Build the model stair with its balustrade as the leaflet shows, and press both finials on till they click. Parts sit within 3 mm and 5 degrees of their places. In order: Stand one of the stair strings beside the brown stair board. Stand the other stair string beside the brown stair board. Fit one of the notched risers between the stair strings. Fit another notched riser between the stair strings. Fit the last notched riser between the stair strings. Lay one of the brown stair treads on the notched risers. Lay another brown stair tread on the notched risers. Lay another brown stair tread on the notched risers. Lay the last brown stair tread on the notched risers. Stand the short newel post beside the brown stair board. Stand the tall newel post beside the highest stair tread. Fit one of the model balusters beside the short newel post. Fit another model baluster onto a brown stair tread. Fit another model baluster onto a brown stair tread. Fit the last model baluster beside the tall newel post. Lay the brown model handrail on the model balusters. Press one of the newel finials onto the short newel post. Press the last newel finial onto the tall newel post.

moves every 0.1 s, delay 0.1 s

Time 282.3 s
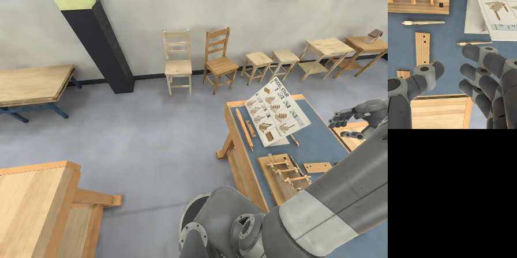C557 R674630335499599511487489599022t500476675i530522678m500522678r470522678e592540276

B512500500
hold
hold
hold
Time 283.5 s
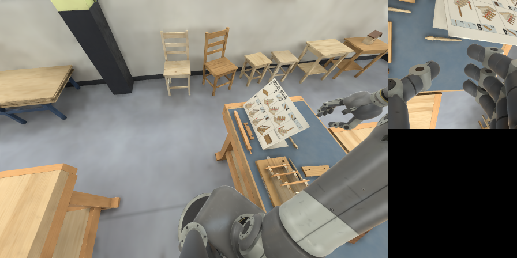C557 R666629357497594533466468589036t500469676i530529678m500529678r470529678e591540277

R480495552517487495500
R478493553519487493500e499498496
R478490554520487491500e500498496
R478488554519489490500e499498499
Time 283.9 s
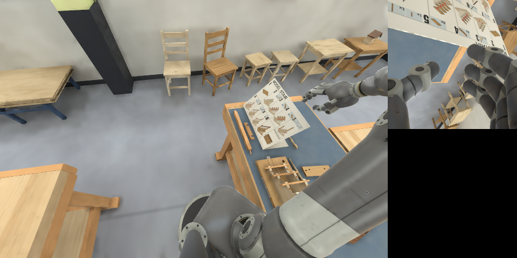C557 R656626381497583556446452569036t500469676i530529678m500529678r470529678e590539277

R479487553519490488500
R480488549518492486500
R482488544517494485500
R483489539514496485500
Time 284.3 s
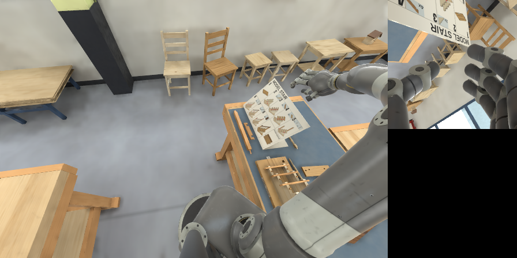C557 R647620403503566575428449547036t500469676i530529678m500529678r470529678e590540278

R485493534511498484500
R486498528508499484500
R487502521505501484500
R488507514502502485500
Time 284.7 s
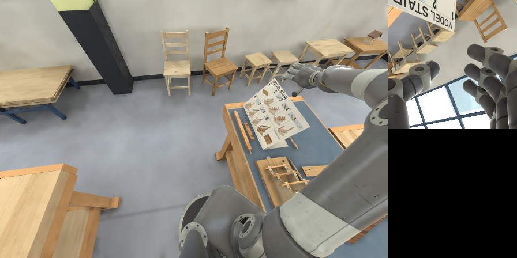C557 R641619416516554583417463541036t500469676i530529678m500529678r470529678e590540279

R487512509498503485500
R486515504495503487500
R484518500493502489500
R484520496492501491500
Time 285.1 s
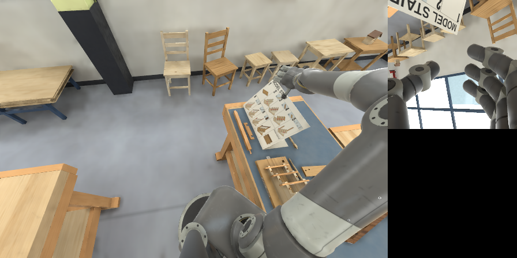C557 R635626418529555578412483545036t500469676i530529678m500529678r470529678e588541282

R485519493491501493500e472497513
R485519491490501493500e479498509
R480525487488500494500e491500505
R475529485486499495500
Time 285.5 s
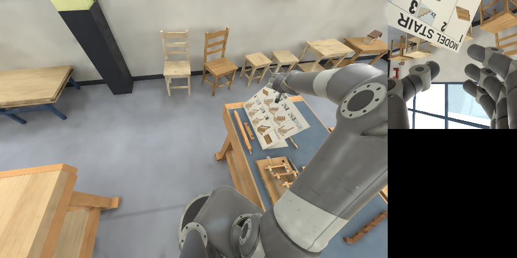C557 R628635414535563570412498547036t500469676i530529678m500529678r470529678e580540285

R473531481484498496500
R466534476481496497500
R460537472479494498500
R457536470479492500500
